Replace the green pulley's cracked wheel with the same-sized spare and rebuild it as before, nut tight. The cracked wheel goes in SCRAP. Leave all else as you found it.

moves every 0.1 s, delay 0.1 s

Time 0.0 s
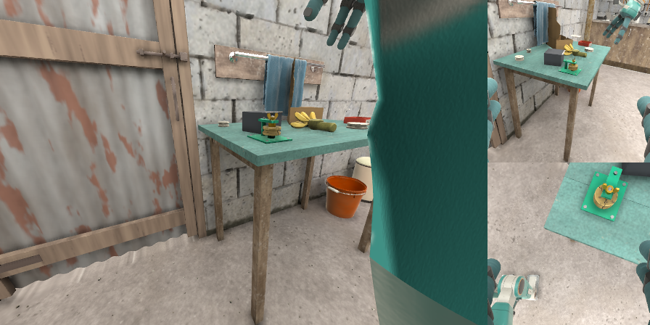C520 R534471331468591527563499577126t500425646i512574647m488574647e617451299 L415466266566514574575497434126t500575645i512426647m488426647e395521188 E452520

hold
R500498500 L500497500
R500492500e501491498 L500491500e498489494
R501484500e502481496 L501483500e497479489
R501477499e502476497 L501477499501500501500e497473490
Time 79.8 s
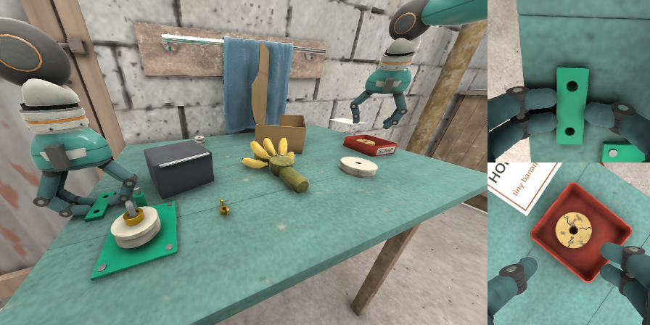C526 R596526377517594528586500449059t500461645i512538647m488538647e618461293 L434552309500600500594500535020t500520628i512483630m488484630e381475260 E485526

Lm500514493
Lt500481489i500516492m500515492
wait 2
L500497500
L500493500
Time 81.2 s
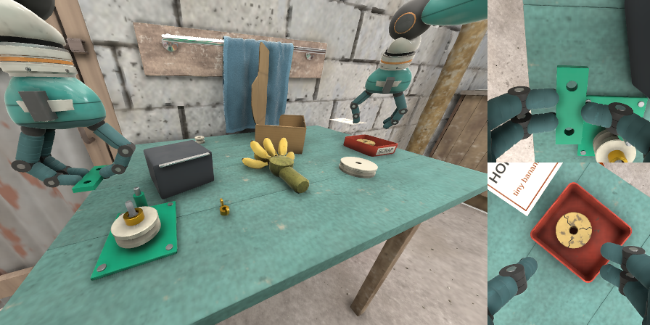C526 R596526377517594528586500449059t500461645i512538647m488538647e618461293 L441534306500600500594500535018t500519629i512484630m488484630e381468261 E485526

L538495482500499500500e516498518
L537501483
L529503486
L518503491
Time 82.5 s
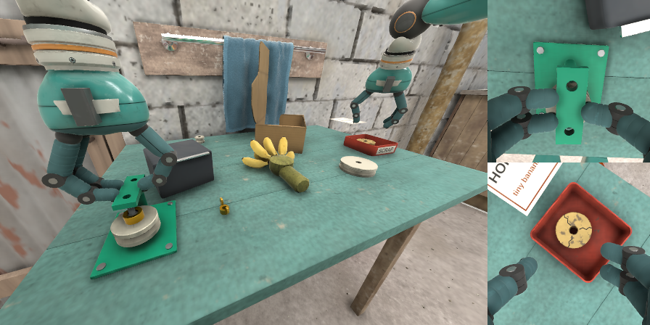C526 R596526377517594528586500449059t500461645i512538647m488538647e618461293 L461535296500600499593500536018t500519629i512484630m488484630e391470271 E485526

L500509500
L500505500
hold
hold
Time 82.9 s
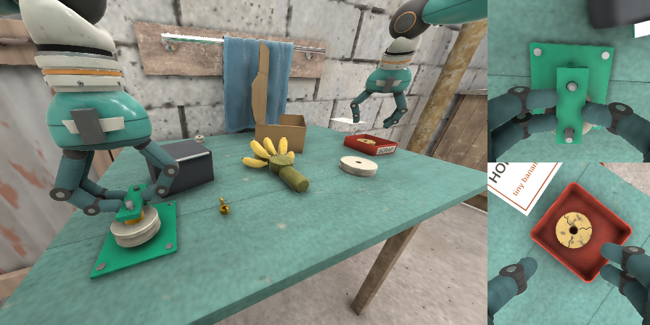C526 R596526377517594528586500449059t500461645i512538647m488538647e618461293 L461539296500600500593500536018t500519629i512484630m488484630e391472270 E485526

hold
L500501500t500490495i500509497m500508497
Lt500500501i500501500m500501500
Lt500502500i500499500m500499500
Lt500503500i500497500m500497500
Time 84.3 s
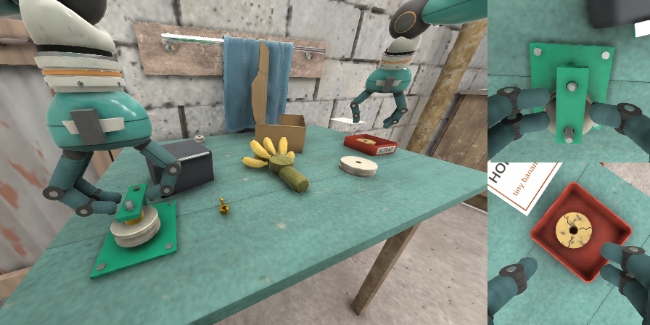C526 R596526377517594528586500449059t500461645i512538647m488538647e618461293 L461538296500600499593500536032t500526629i512476630m488476630e391472270 E485526

L508482502
L518490505
L531496509
L540501512
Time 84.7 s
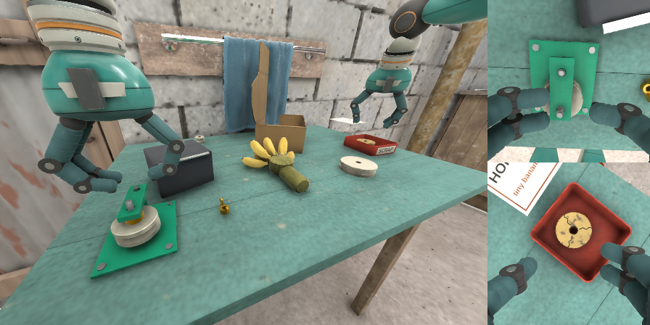C526 R596526377517594528586500449059t500461645i512538647m488538647e618461293 L464530297500600500593500536032t500526629i512476630m488476630e394468273 E485526

L545507513e542504524
L543515512
L537524510501501500500
L527528507
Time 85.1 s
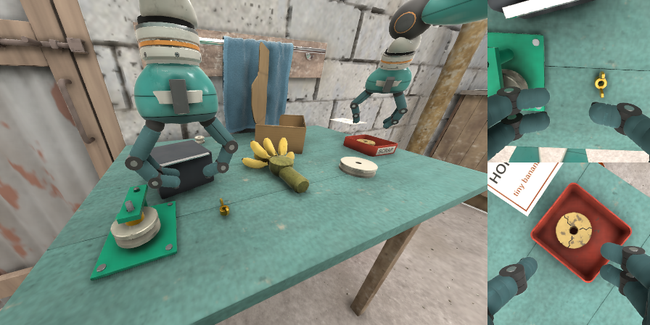C526 R596526377517594528586500449059t500461645i512538647m488538647e618461293 L482534303500600499593500536033t500526629i512476630m488476630e410471283 E485526

L517522505
L508514503
hold
hold
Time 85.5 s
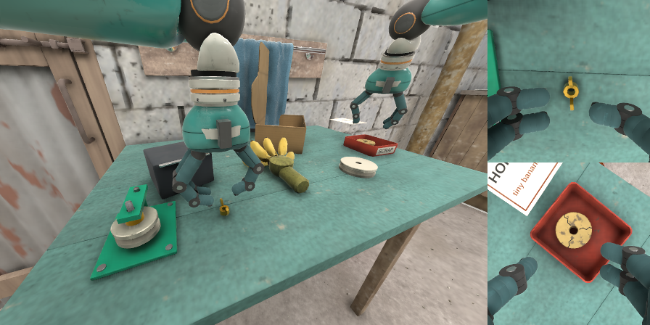C526 R596526377517594528586500449059t500461645i512538647m488538647e618461293 L491543305500600500594500535033t500526629i512476630m488476630e419477285 E485526

hold
L501503501500495500500
L501508502500491500500
L501514501500492500500
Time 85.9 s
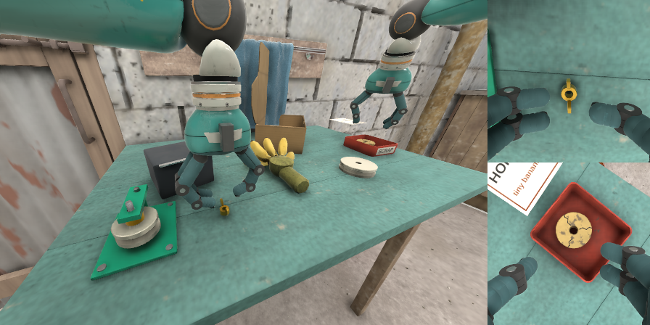C526 R596526377517594528586500449059t500461645i512538647m488538647e618461293 L491544305500600500592500540033t500526629i512476630m488476630e419477285 E485526

L501517500500496500500
L500516500500498500500
L500512500
L500507500
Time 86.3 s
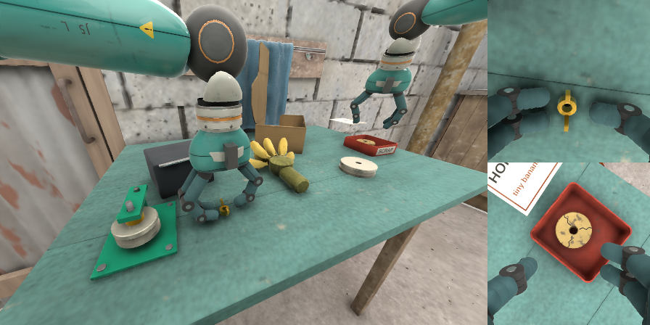C526 R596526377517594528586500449059t500461645i512538647m488538647e618461293 L491551306500600500589500545033t500526629i512476630m488476630e420481285 E485526

hold
Lt500499501
Lm500499501
Lt500495501i500504501m500503501
Lt500495500m500504500
Li500505500m500505500
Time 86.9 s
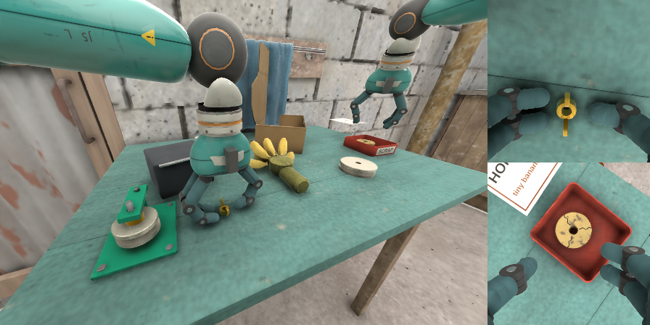C526 R596526377517594528586500449059t500461645i512538647m488538647e618461293 L491551306500600500589500545029t500523630i512478630m488477630e420482285 E485526

Lt500497500i500505500m500505500
Li500505500m500504500
Lt500498500i500505500m500504500
Lt500497500i500505500m500504500
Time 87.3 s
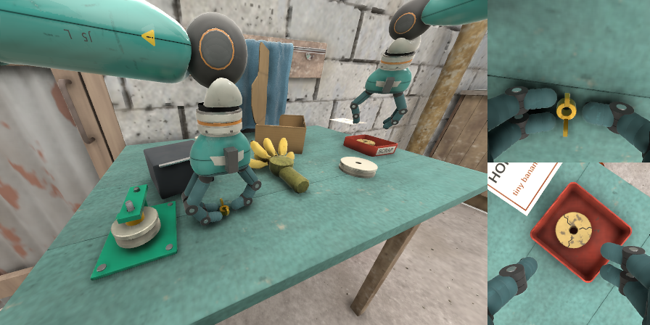C526 R596526377517594528586500449059t500461645i512538647m488538647e618461293 L491552306500600500589500545020t500520629i512483630m488482630e420482285 E485526

Lt500497500i500505500m500504500
Lt500496500i500504500m500504500
Li500504501m500504501
Lt500496501i500504501m500504501
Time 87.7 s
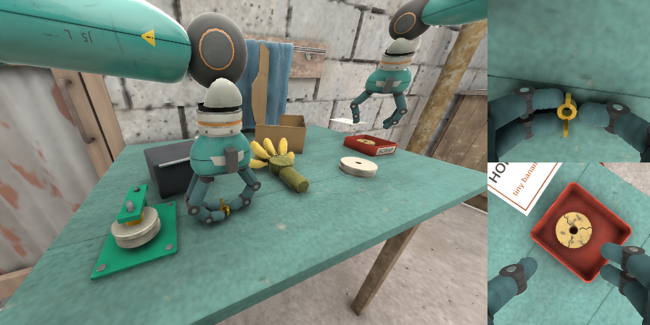C526 R596526377517594528586500449059t500461645i512538647m488538647e618461293 L491552306500600500589500545012t500517629i512488630m488487630e420482285 E485526

Lt500501500i500505500m500504500
Lt500500499i500501500m500501500
Lt500498498i500501498m500501498
Lt500496498m500501499
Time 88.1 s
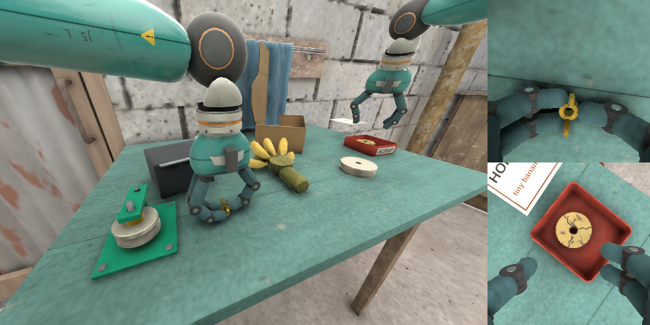C526 R596526377517594528586500449059t500461645i512538647m488538647e618461293 L491551306500600500589500545009t500516629i512491631m488489631e420482285 E485526

Lt500496499i500502499m500502499
hold
hold
L500497500
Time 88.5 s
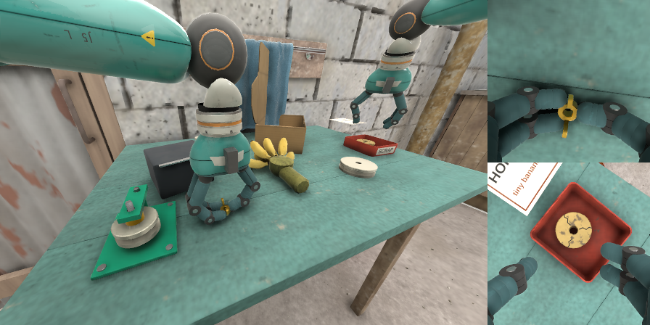C526 R596526377517594528586500449059t500461645i512538647m488538647e618461293 L491552306500600500589500545008t500515629i512490630m488489630e420482285 E485526

L500493500
L500488500
L499485499500501500500t500499499i500502499
L496480498500506500500
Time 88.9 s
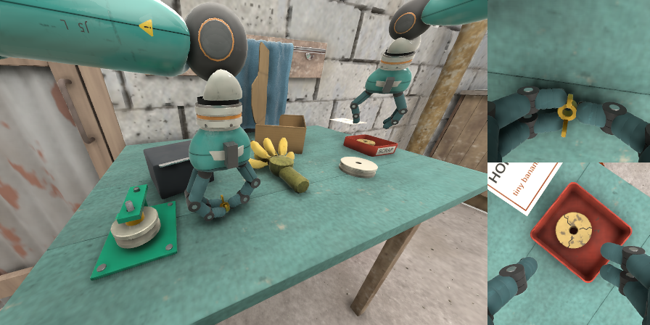C526 R596526377517594528586500449059t500461645i512538647m488538647e618461293 L491549305500600500589500545008t500514629i512490630m488489630e420481285 E485526

L493476497500511500500
L488473494500514500500
L484472492500516500500
L480476490500517500500
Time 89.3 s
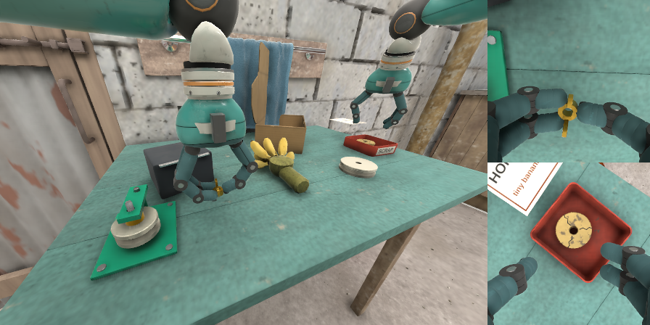C526 R596526377517594528586500449059t500461645i512538647m488538647e618461293 L488539304500600500595500532008t500515629i512491630m488489630e416475285 E485526

L477482488499518500500
L472490487499518500500
L469496485500517501500
L468500484500517501500
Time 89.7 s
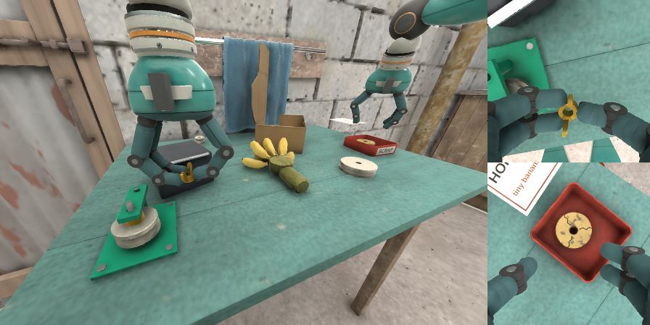C526 R596526377517594528586500449059t500461645i512538647m488538647e618461293 L478531299501600500600499507008t500515629i512491630m488489630e405469281 E485526

L469503484500516500500
L475504487499513500500
L482503491499510500500
L491502496
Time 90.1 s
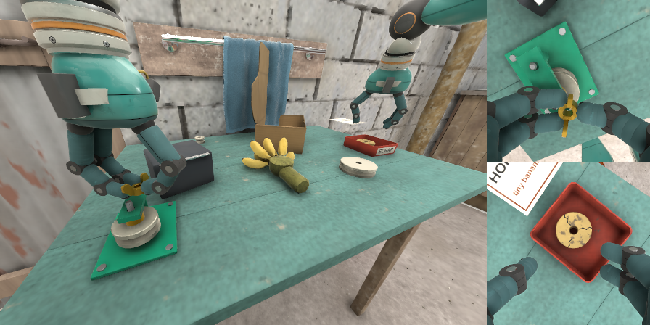C526 R596526377517594528586500449059t500461645i512538647m488538647e618461293 L465532293500600500599500483008t500515629i512491630m488489630e393468273 E485526

L497501499500502501500
hold
L500500500500500500500
hold
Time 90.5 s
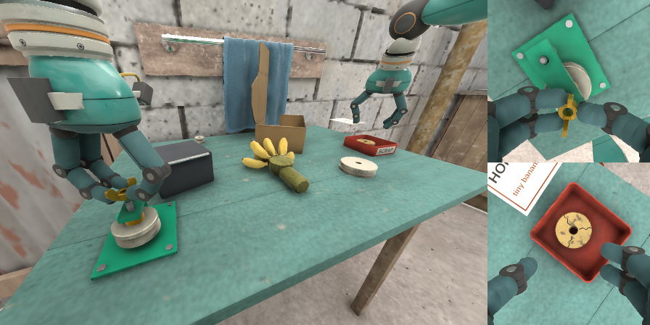C526 R596526377517594528586500449059t500461645i512538647m488538647e618461293 L463532291500600500598500478008t500515629i512491630m488489630e391468271 E485526

hold
L500504501
L500508501
L500510501
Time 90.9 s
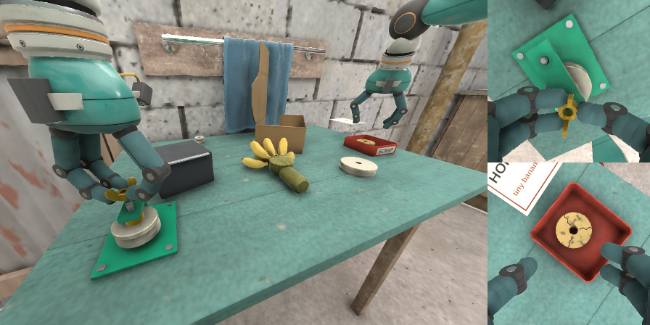C526 R596526377517594528586500449059t500461645i512538647m488538647e618461293 L463533292500600500598500479008t500515629i512491630m488489630e391469271 E485526

L500508500
L500505500
Lt500499500
Lt500498500
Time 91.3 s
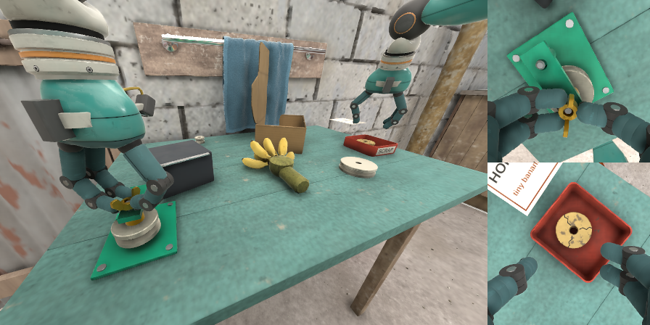C526 R596526377517594528586500449059t500461645i512538647m488538647e618461293 L463536292500600500598500479009t500515629i512491630m488489630e391471271 E485526

hold
Li500501500
Lt500499500m500501500
Lt500501500i500499500m500499500
Lt500503500i500498500m500498500
Lt500504500i500496500m500496500
Lt500505500i500495500m500495500
Lt500507500i500488500m500490500
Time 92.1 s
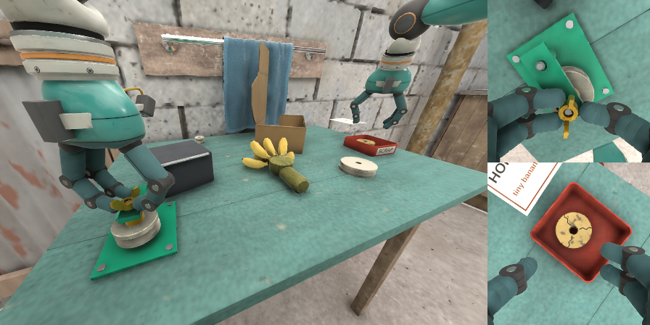C526 R596526377517594528586500449059t500461645i512538647m488538647e618461293 L463536292500600500598500479016t500519630i512487630m488485630e391471271 E485526

Lt500505500
hold
hold
hold
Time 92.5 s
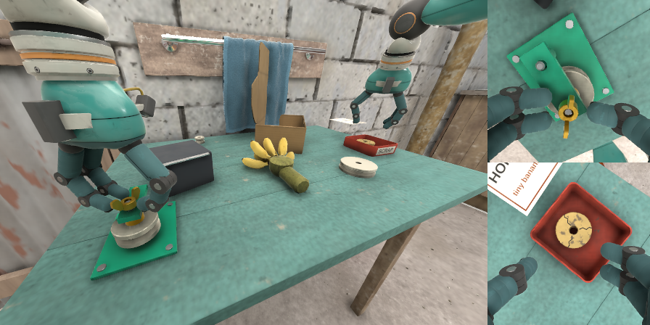C526 R596526377517594528586500449059t500461645i512538647m488538647e618461293 L463536292500600500598500479030t500524630i512477630m488478630e391471271 E485526

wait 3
L500494500500502500500t500507500i500492500m500492500e500493501
L499489499500505500500t500512505i500484510m500484510
L499488499500506500500t500516513i500480516m500480516
L500490500500505500500t500515515
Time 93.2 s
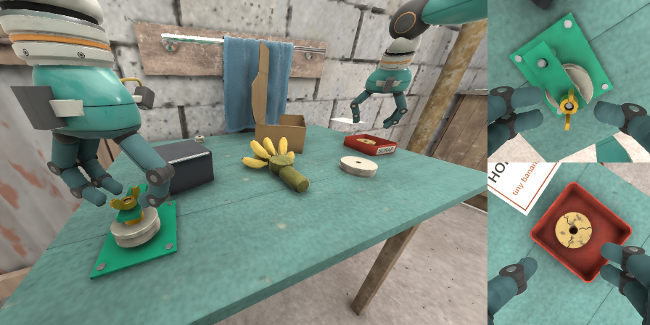C526 R596526377517594528586500449059t500461645i512538647m488538647e618461293 L463533292500600500597500474050t500533633i512466637m488466636e391468271 E485526

L500494500500503500500t500509510
Li500499502
hold
hold
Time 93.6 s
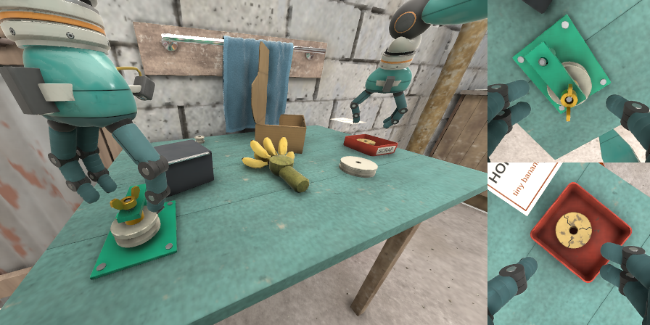C526 R596526377517594528586500449059t500461645i512538647m488538647e618461293 L463531292500600500595500470073t500545646i512455646m488456646e391466271 E485526

Lt500500499
hold
L498500500
L487500501
L477500500500499500500
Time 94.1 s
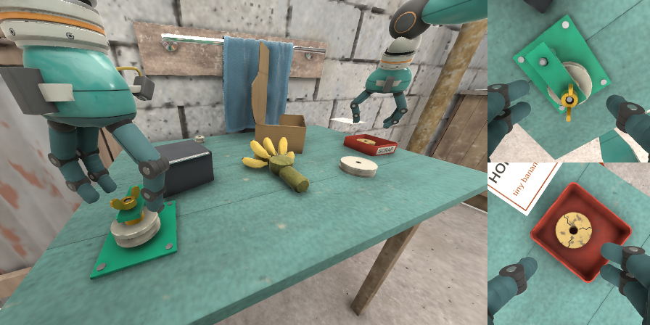C526 R596526377517594528586500449059t500461645i512538647m488538647e618461293 L462531292500600500596500470072t500545645i512456647m488456646e391466271 E485526

L473501493500494500500
L475500488500489500500
L476500493500486500500
L478500503500485500500
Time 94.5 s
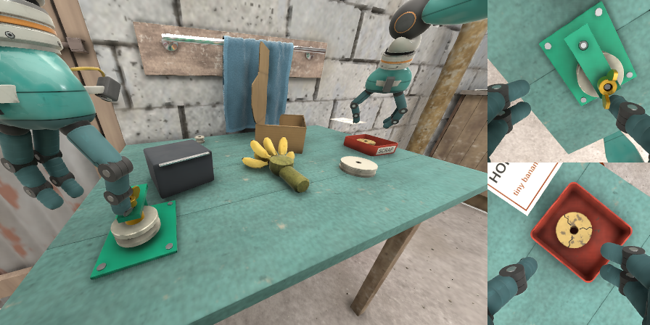C526 R596526377517594528586500449059t500461645i512538647m488538647e618461293 L452531289500600500598500479074t500546645i512456647m488456646e382465263 E485526

L486501512500485500500
L495501518500485500500t500496500
L508500516500485500500e511500513
L519500510500485500500t500498501e515500518
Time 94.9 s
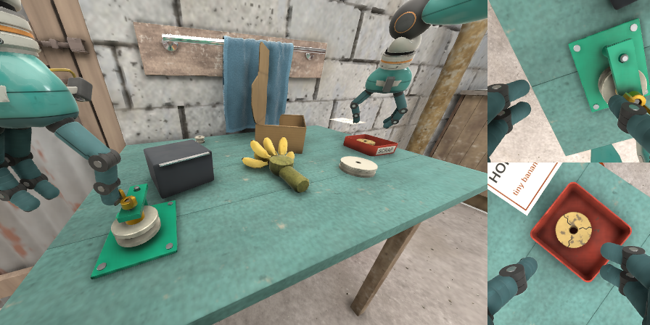C526 R596526377517594528586500449059t500461645i512538647m488538647e618461293 L446531293501600500600499500073t500545645i512456647m488456646e380465259 E485526

L524500497500485500500
R500500500 L524500486500486500500t500502501
L516500477500486500500t500504500
L508501471500486500500t500505500
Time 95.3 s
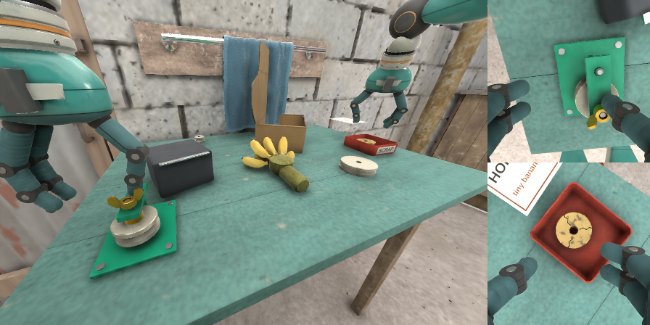C526 R596526377517594528586500449059t500461645i512538647m488538647e618461293 L455531292500600500597500525069t500541646i512456647m488456646e385466266 E485526

L495501471499486500500t500504500
L485501477499486500500
L480500489499486500500
L481500500500486500500
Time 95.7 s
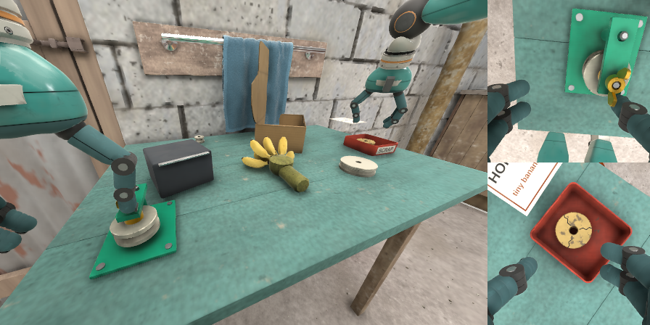C526 R596526377517594528586500449059t500461645i512538647m488538647e618461293 L452531282500600500589500545077t500550646i512456647m488456646e380466260 E485526

L488501511500485500500t500495499
L496501519500485500500t500495499
L509500519500485500500
L521499514500485500500
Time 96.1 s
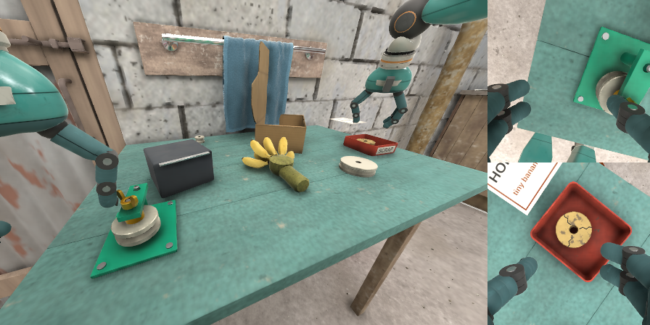C526 R596526377517594528586500449059t500461645i512538647m488538647e618461293 L449531285500600500579500561071t500544645i512456647m488456646e379466259 E485526

L527500503500485500500e520502522
L527500491500486500500t500503500
L521500480501486500500t500504501
L513501473500486500500t500504501
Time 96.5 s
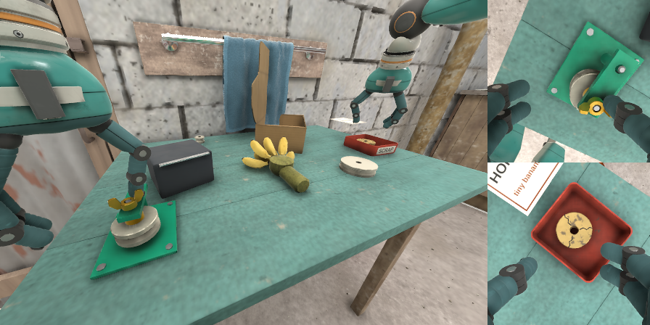C526 R596526377517594528586500449059t500461645i512538647m488538647e618461293 L459531286500600500561500579071t500543645i512456647m488456646e387468267 E485526

L501501473500486500500
L490501479500486500500
L483500490499486500500t500497500
L482500501499486500500t500495500
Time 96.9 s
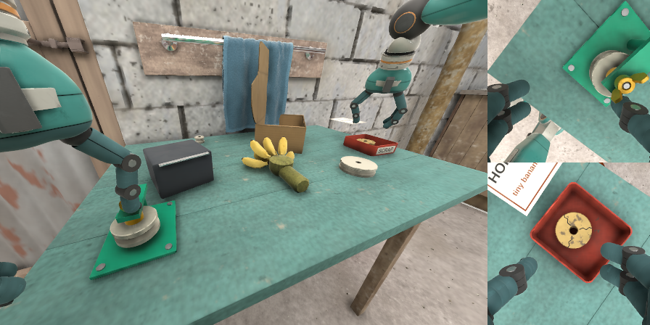C526 R596526377517594528586500449059t500461645i512538647m488538647e618461293 L459531277500600501545499589077t500550646i512456647m488456646e385468266 E485526

L487501514500485500500
L496501522500485500500t500497500
L510500522500485500500
L521500518500485500500t500502500
